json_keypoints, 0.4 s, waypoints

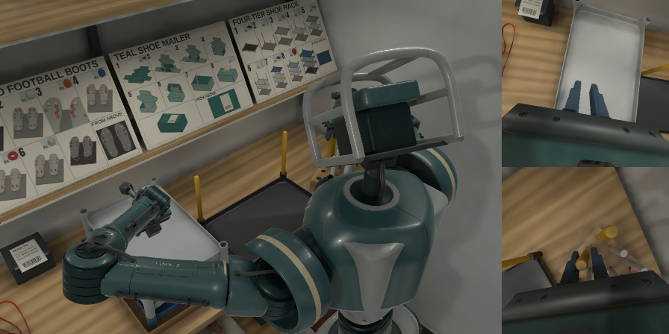R 578 -602 173, 32 -10 -94, -28 -96 0, 22. L 543 230 260, 54 -4 -84, -7 -100 0, 18. Base. Camera -310 601 1127, 60 -53 -60, -67 -74 -1
{"right": {"points": [539.6, -589.9, 285.8, 584.2, -581.9, 172.7, 572.5, -621.9, 172.9]}, "left": {"points": [477.5, 234.6, 360.4, 541.4, 211.3, 259.8, 544.0, 248.8, 259.8]}, "base": [0.0, 0.0, 0.000]}

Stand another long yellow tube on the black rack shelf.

{"right": {"points": [539.7, -589.7, 286.7, 582.0, -591.6, 174.0, 576.3, -610.8, 174.0]}, "left": {"points": [477.0, 235.0, 360.3, 541.3, 211.4, 260.1, 543.9, 248.9, 259.9]}, "base": [-0.7, 0.0, 0.000]}
